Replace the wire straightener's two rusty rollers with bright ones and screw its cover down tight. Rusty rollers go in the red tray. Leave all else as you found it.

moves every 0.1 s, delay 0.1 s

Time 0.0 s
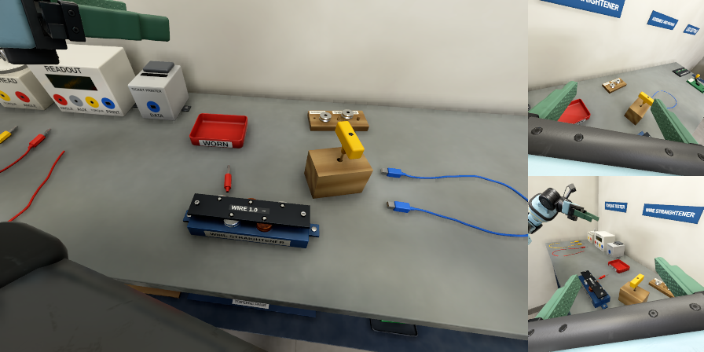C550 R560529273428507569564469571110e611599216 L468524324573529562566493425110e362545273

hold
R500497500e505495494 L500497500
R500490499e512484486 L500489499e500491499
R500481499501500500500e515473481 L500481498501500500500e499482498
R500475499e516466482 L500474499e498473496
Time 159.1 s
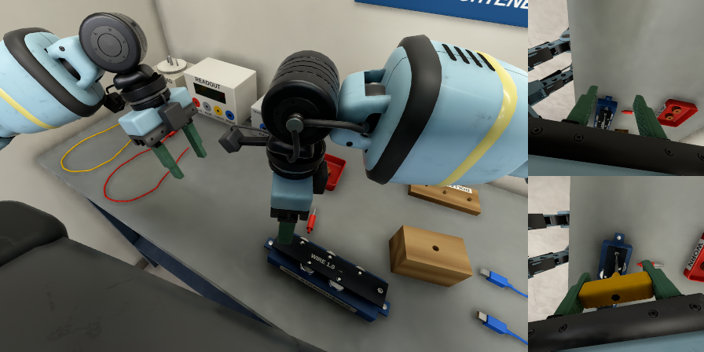C550 R511588299499600498512502599075e583535272 L466585325528594482552500586054e386559303

R500496500
hold
hold
hold
R504495498500492500500
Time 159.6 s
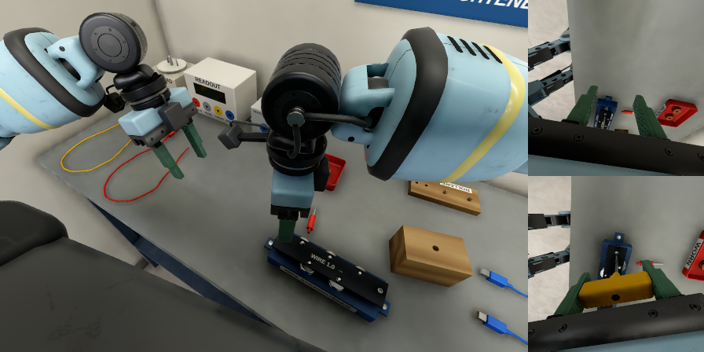C550 R511586299499600498512502599075e583535272 L466585325528594482552500586054e386559303

R509490495500483500500
R516488490500468500500
R523490486500455500500
R527492484499449500500e527500488
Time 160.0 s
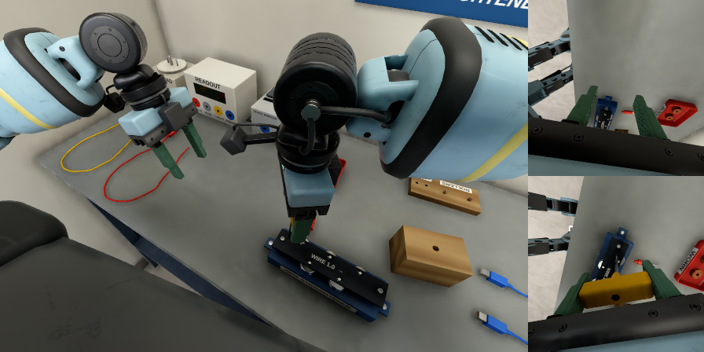C550 R515583296500600498485501599075e587534271 L466585325528594482552500586054e386559303

R528494483499447500500e526500487
R527496483499446500500
R527498484500446500500
R528500484500446500500
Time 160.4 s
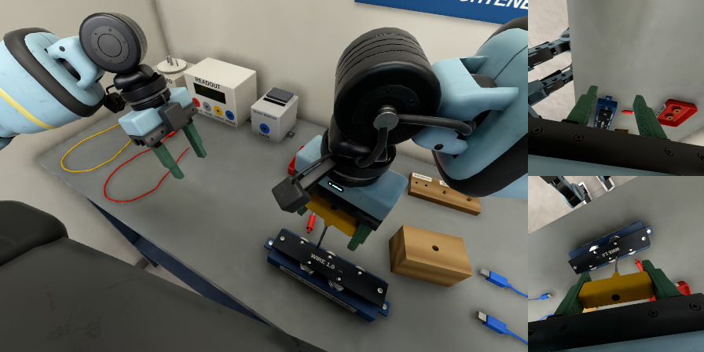C550 R525580290501600498426501567075e598535265 L466585325528594482552500586054e386559303

R527501484500446499500
R527503484500446499500e524507482
R527504484499446500500e524506480
R526506484499448500500
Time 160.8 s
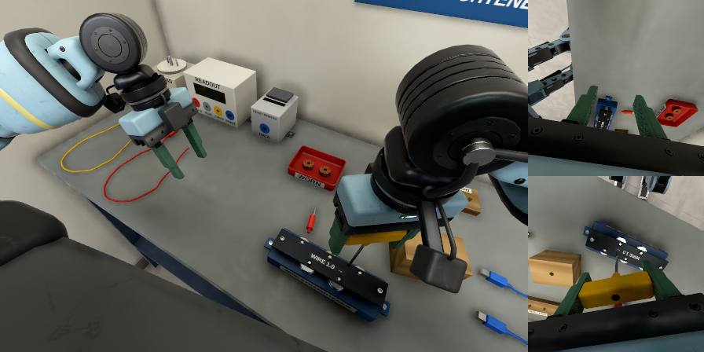C550 R539581282502600500402502483075e609539258 L466585325528594482552500586054e386560303

R524506486500452500500
R519505489500462500500
R512504492500474499500
R506502496500486499500
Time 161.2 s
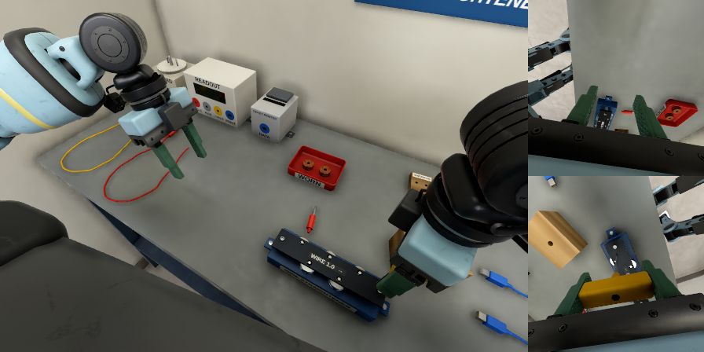C550 R548583276501600501431502427075e619543249 L466585325528594482552500586054e386559303

hold
hold
hold
R499502501500498501500
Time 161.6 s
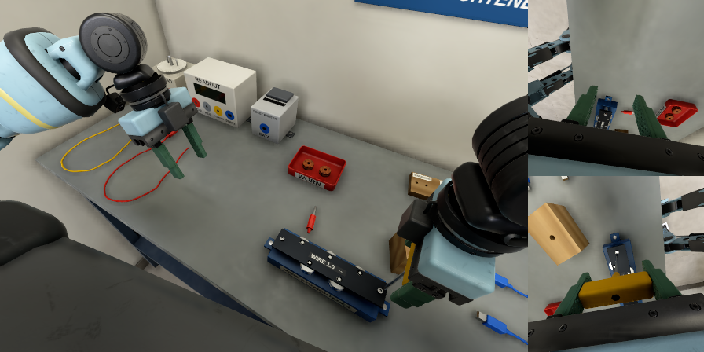C550 R550584275502600501445502416075e620544247 L466585325528594482552500586054e386559303

R499504501500496501500
R500505501500496501500
R499505501500497500500
R499504501500498500500
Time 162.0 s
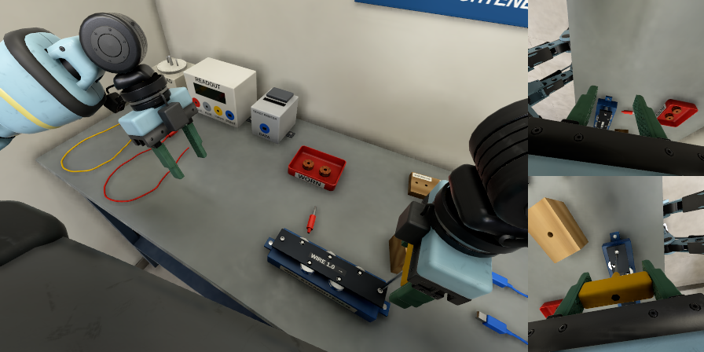C550 R550585275501600501449501414075e620545247 L466585325528594482552500586054e386559303

R500504500
R500504500
R500504500
R500503500
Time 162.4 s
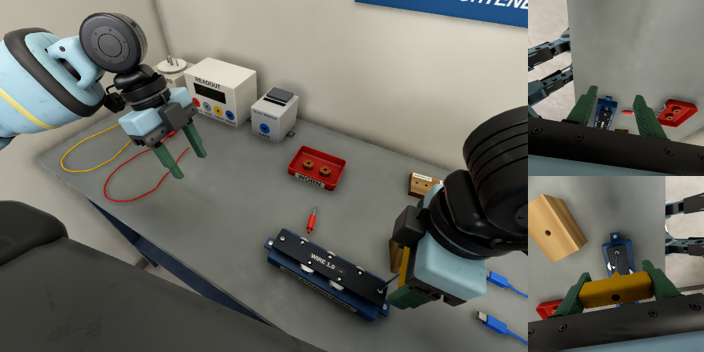C550 R550587275501600501451501413075e620546247 L466585325528594482552500586054e386559303

R500503500500504500500
R500504500500523500500
R500504500500539500500e501498500
R500504500500530500500e502498499
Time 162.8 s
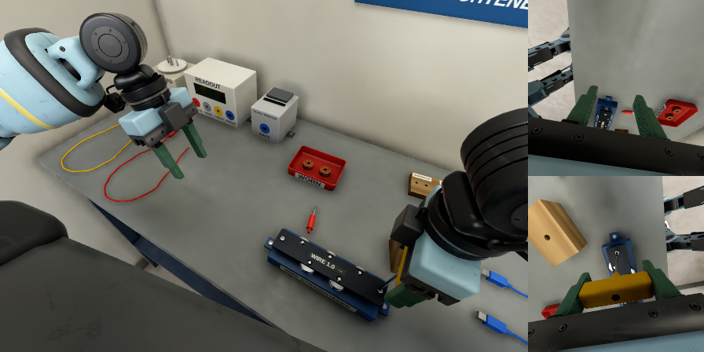C550 R550588275501600501445502416075e620546247 L466585325528594482552500586054e386560303

R500504500500512501500
hold
hold
R500500499
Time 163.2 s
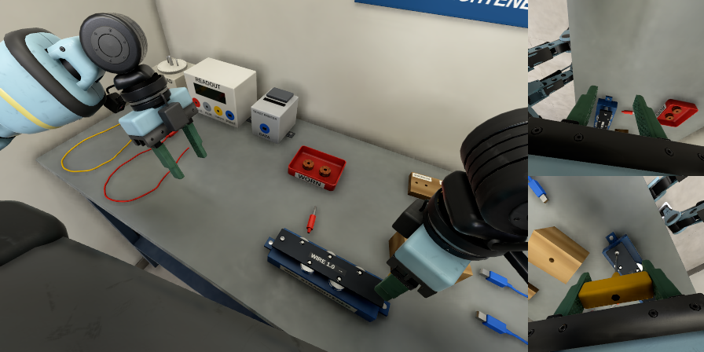C550 R550588275501600501420502440075e620545247 L466585325528594482552500586054e386560303

R501497499499496500500
R501497499499477500500
R500499500500461500500
R499502500500471500500
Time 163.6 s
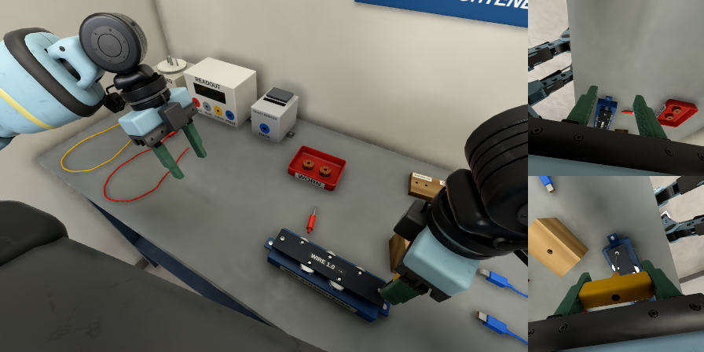C550 R550587275501600501430501429075e620545247 L466585325528594482552500586054e386559303

R500503500500489500500
R500504500
R500503500500504500500
R500502500500523500500e502497499
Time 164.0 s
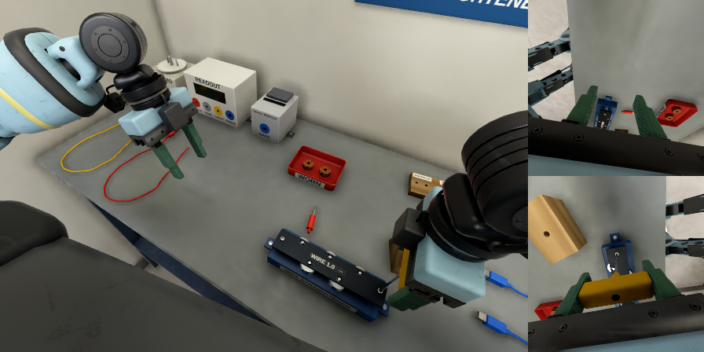C550 R550588275501600501450501413075e620547247 L466585325528594482552500586054e386559303

R500502500500540500500
R500502500500531500500
hold
hold
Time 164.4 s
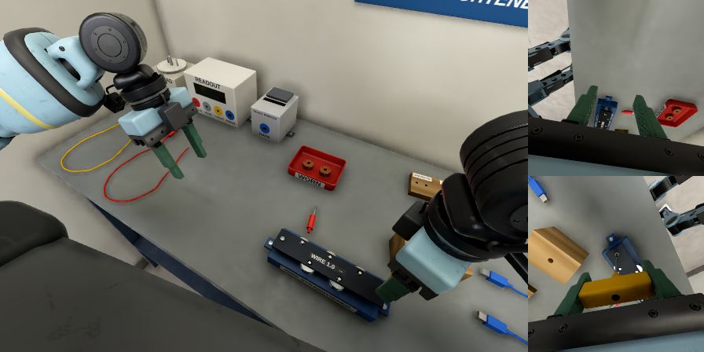C550 R550588275501600500420501439075e620546247 L466585325528594482552500586054e386559303

hold
R500502500500524500500e502486498
R500502500500548500500
R500503500500557500500e502491498
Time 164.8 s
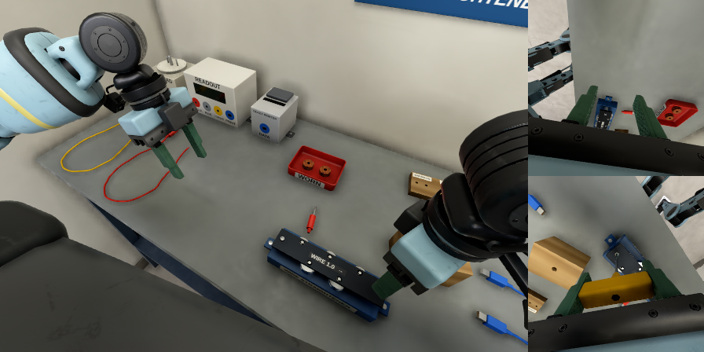C550 R550588275501600500408501460075e620543247 L466585325528594482552500586054e386559303

R500503500500557500500
R500503500500559500500
R500503500501560500500
R500503500501560500500e502497498
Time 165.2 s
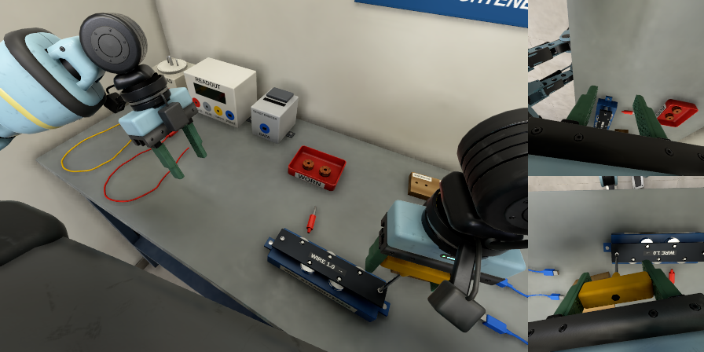C550 R550588275502600499410502544075e620540247 L466585325528594482552500586054e386559303

R500503500500561500500
R500503500500561500500
R500503500500560500500e502495497
R500503500501559500500
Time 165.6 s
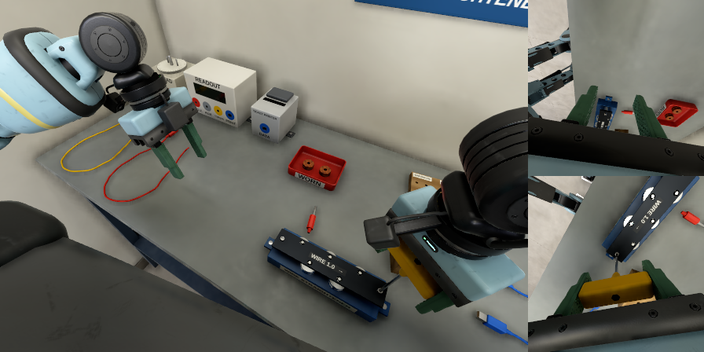C550 R550588275500600498478502598075e621539246 L466585325528594482552500586054e386559303

R500503500501559500500
R500503500500558500500
R500503500500558500500e500496499
R500503500500558500500
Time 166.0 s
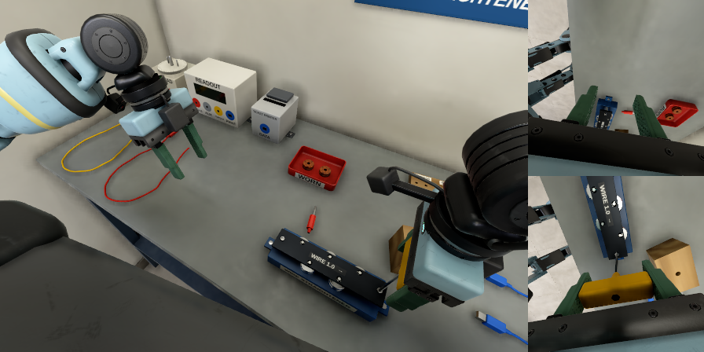C550 R550588275499600499560501580075e621538245 L466585325528594482552500586054e386560303

R500503500500558500500
R500503500500557500500e501494498
R500503500500558500500
R500503500499558500500
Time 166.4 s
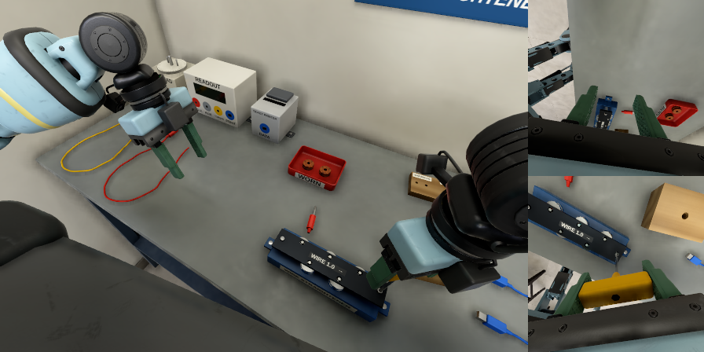C550 R550588275498600500600502507075e622535244 L466585325528594482552500586054e386560303

R500503501499558500500
R500503500499557500500e499494500
R500503500500558500500
R500503500500558500500
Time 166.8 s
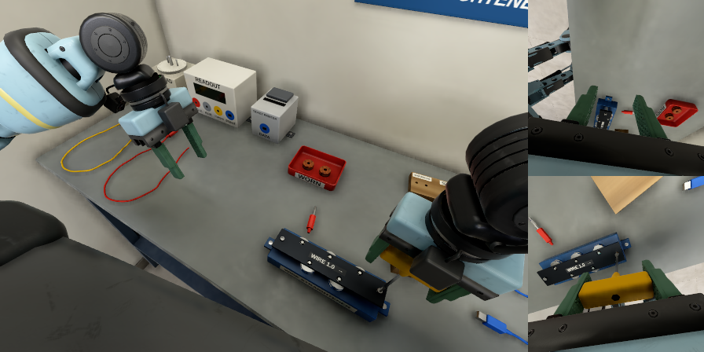C550 R550588275499600501570502429075e621533244 L466585325528594482552500586054e386560303

R500503500499558500500
R500502500499552500500e498494501
R500497500500532500500
R500493500500506500500
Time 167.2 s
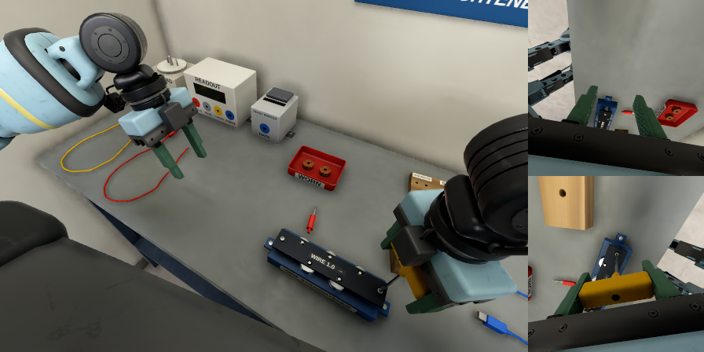C550 R550588275500600501500501400075e621530244 L466585325528594482552501586054e386559303

R500493500500475500500
R500497500500452500500
R500500500500443500500e501506500
R500500500500441500500
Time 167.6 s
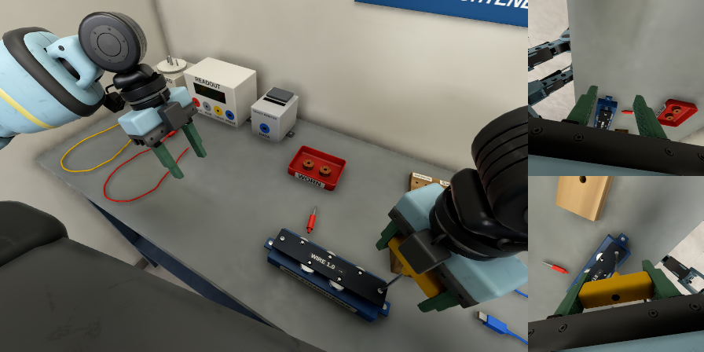C550 R550586275500600501533501406075e621530244 L466585325528594482552500586054e386559303

R499500500500441500500
R500501499500443500500e500506501
R500500500500443500500
R500499499500442500500
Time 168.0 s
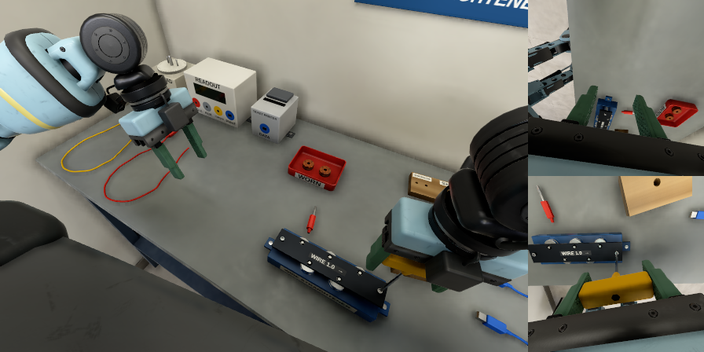C550 R550586275499600500597501475075e621533244 L466585325528594482552501586054e386559303

R500500499500440500500e500505501
R500500500500441500500
R500500500500441500500
R500500500500440501500e499505501
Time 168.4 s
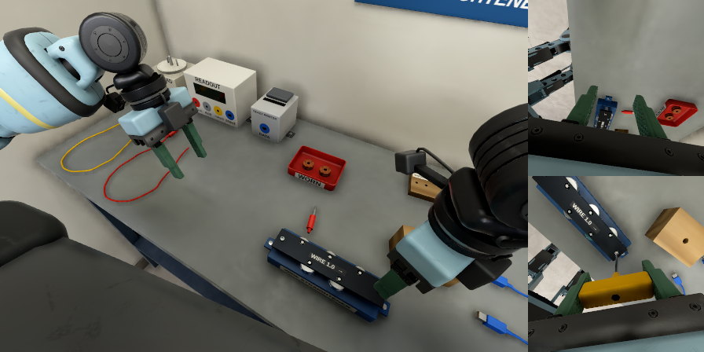C550 R550586275499600499581501559075e621535245 L466585325528594482552500586054e386559303

R501500500500440501500
R501500500500441500500
R500500500500441500500
R500500501500440500500e499503502
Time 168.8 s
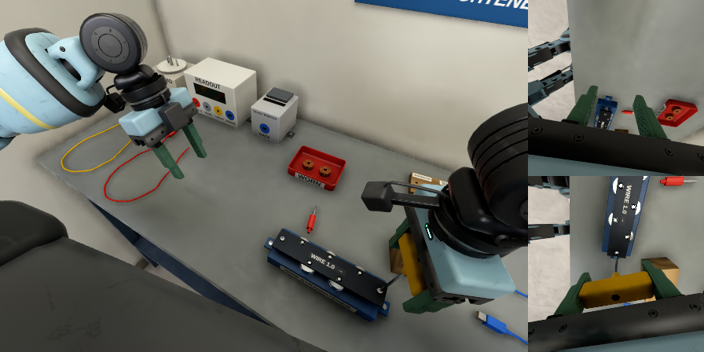C550 R550587275500600499504501600075e621538245 L466585325528594482552500586054e386559303

R501500501500441500500
R500500500500441500500
R500500500500441500500e498504502
R500500501500440500500
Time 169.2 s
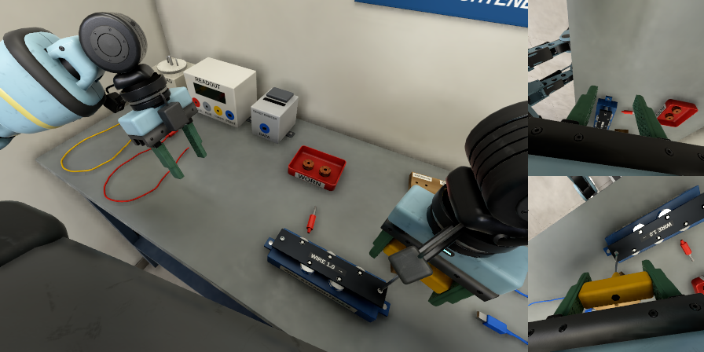C550 R550586275501600499433501574075e621540246 L466585325528594482552500586054e386559303

R500500500500440500500
R500500500500441500500e500503500
R500499500500441500500
R499499501500440500500
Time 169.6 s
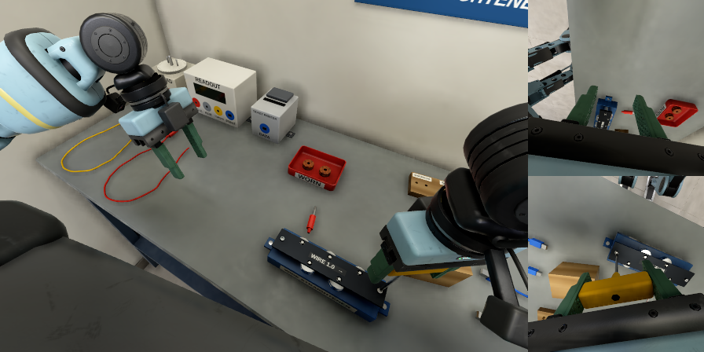C550 R550587275501600500401501483075e620543247 L466585325528594482552500586054e386560303

R499501500500440500500e501503500
R500501500500445500500
R500502500500466500500
R500503500500488500500
